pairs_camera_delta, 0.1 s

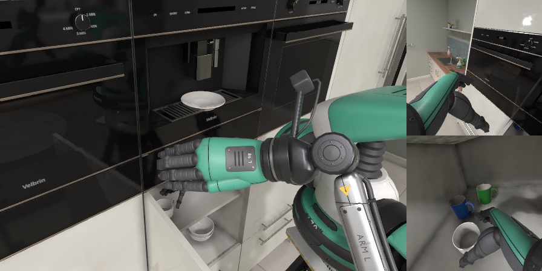R -147 281 1376, -58 81 -10, -65 -38 66, 96, tips 15 -12 123, 21 106 124, 4 106 125, -13 107 122, -28 104 102. L -9 40 520, -39 19 90, 92 5 38, 96, tips 15 12 123, 21 -106 124, 4 -106 125, -13 -107 122, -28 -104 102. Camera 999, 4 -88 -48

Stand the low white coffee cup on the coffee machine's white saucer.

R: position x=-17 y=+18 z=+6 rotation rx=+0.5 ry=-1.4 rz=-0.6 index index_x=+0 index_y=+0 index_z=+0 ring ring_x=+0 ring_y=+0 ring_z=+0 | L: position x=-1 y=+0 z=+0
